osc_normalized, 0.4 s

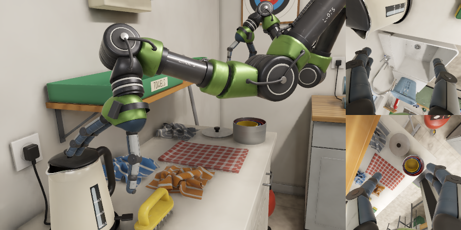R 489 -245 367, 19 1 -98, -71 -69 -14, 96, tips 0 -57 146, 12 56 147, -12 56 147. L 532 686 250, 33 34 -88, -94 6 -33, 126, tips 0 75 145, 12 -74 147, -12 -74 147. Base. Camera 176 1068 482, 44 -86 -26, -89 -44 -5

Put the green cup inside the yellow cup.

[0.435, -0.114, 0.231, 0.009, 0.045, -0.033, -0.52, 0.000, 0.000, 0.000, 0.000, 0.000, 0.000, 0.000, 0.000, 0.000, 0.000, 0.000, 0.000, 0.000, 0.000, 0.000, -1.00, 0.000, 0.000, 0.000, 0.000, 0.000, 0.000, 0.000, 0.000, 0.000, 0.000, 0.000, 0.000]
